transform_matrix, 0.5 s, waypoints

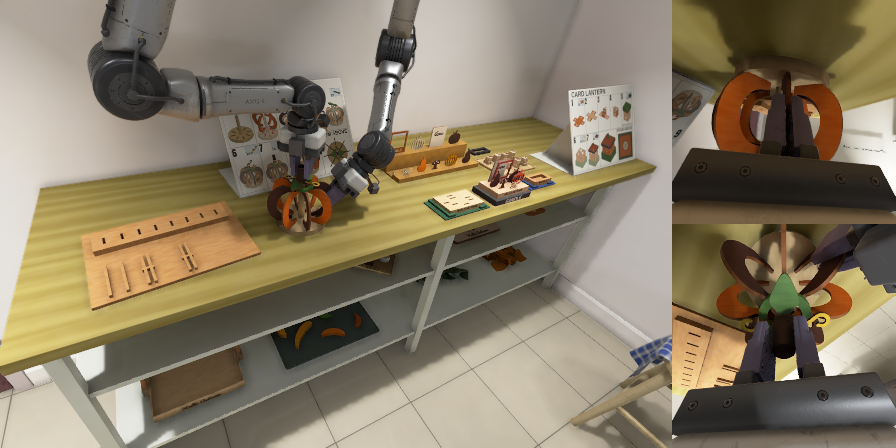R 9 -61 154, -1 0 -100, 85 52 -1, 22. L 39 7 63, -28 -61 -74, 91 -42 0, 4. Base. Camera 612 -541 555, -57 58 -59, 67 74 7
right matrix: -0.519 0.855 -0.005 0.009 0.855 0.519 -0.001 -0.061 0.002 -0.005 -1.000 0.154; gripper: 0.022
left matrix: 0.312 0.908 -0.279 0.039 0.675 -0.419 -0.608 0.007 -0.669 0.001 -0.743 0.063; gripper: 0.004
base: 0.000 0.000 0.000

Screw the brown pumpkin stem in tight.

right matrix: -0.247 0.969 -0.005 0.009 0.969 0.247 0.000 -0.061 0.001 -0.005 -1.000 0.154; gripper: 0.035
left matrix: 0.312 0.908 -0.280 0.039 0.674 -0.420 -0.608 0.007 -0.669 0.001 -0.743 0.063; gripper: 0.001
